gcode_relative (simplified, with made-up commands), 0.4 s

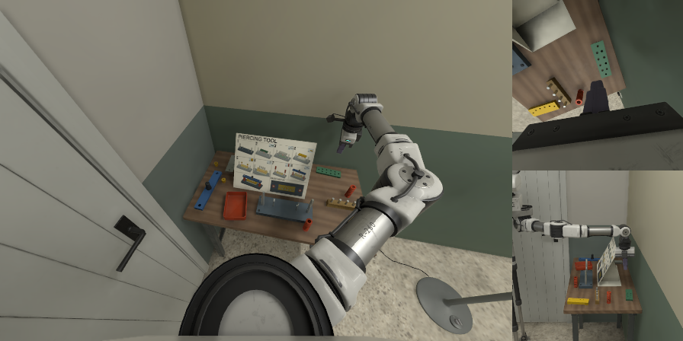R 821 -367 186, 7 -4 -100, 92 -38 8, 0. Base. Head 0 49. Camera 248 0 704, 66 0 -75, 0 -100 0

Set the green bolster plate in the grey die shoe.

G91 G1 X29.1 Y-12.0 Z-88.4 A-7.0 B-17.3 C4.2 S1.0
